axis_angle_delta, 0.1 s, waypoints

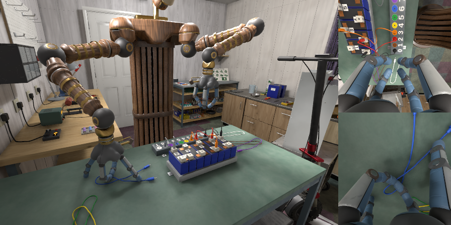R 644 -396 12, 0 -1 -100, 90 -43 0, 0, tips 0 -7 163, 129 0 171, 0 8 163, -116 0 177. L 480 170 250, 1 0 -100, -62 -78 0, 30, tips 0 25 179, 25 0 179, 0 -24 179, -25 0 179. Base. Camera 1296 -360 529, -89 33 -33, 34 94 1

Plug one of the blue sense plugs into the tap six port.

right position: 0.0 0.0 -0.2; rotation: 0.92 -0.38 -0.01 0.3; gripper: 1.8; thumb: 0.0 -1.5 0.0; index: 1.6 0.0 -1.2; middle: 0.0 1.4 -0.1; ring: -2.2 0.0 -1.3
left position: 0.0 0.1 0.0; rotation: 0.37 0.31 0.87 0.6; gripper: 3.0; thumb: 0.0 0.0 0.0; index: 0.0 0.0 0.0; middle: 0.0 0.0 0.0; ring: 0.0 0.0 0.0
base: 0.0 0.0 0.0
